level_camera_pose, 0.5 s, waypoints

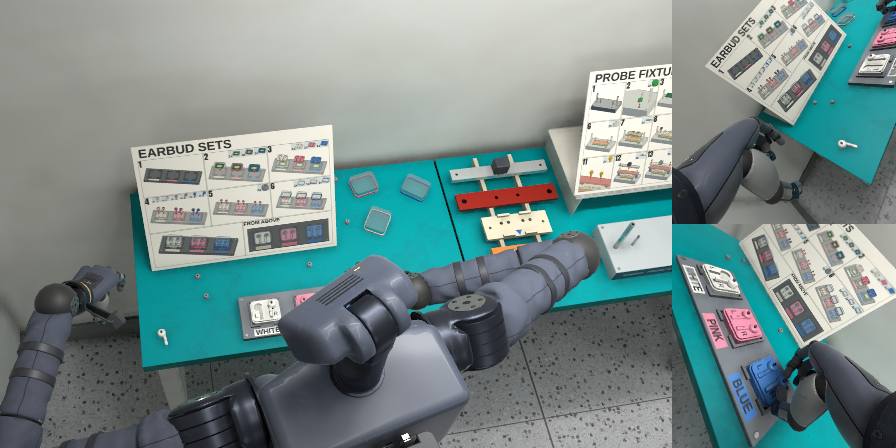R 181 1634 800, -1 99 11, -69 -9 72, 5, tips 18 31 106, 18 59 108, 7 43 70, -10 40 63, -21 40 57. L -337 1531 705, 0 100 1, -33 1 -94, 40, tips 15 -9 124, 15 -85 125, 6 -43 74, -10 -40 66, -21 -39 60. Base. Camera 1659, 6 86 51, 100 -7 0
R545908450499599511431491572005t500500500i500500500m500500500r500500500l500500500 L416883426500600501467501406040t500500500i500500500m500500500r500500500l500500500 B500500500

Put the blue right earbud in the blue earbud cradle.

R545909450495600499430498571004t500501500i501498499m500500501 Li500501500
